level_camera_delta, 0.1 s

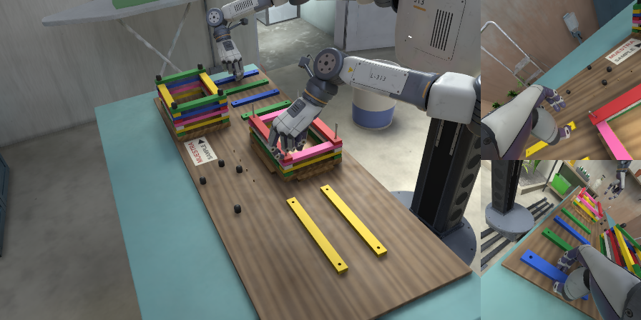R -90 730 1433, 0 100 0, 38 0 -93, 19, tips 16 32 123, 23 66 125, 7 66 124, -10 40 63, -21 39 57. L 57 601 772, -1 100 1, 93 0 37, 36, tips 14 -21 124, 24 -72 125, 6 -72 125, -10 -40 66, -22 -40 60. Base. Camera 756, -6 63 78, 99 10 0

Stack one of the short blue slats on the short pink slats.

R500493498500500500485t501516495i499491498m500493498r500500498l500501498 L513524451500500500501t500500500i500500500m500499500r500500500l500500500 B500500500
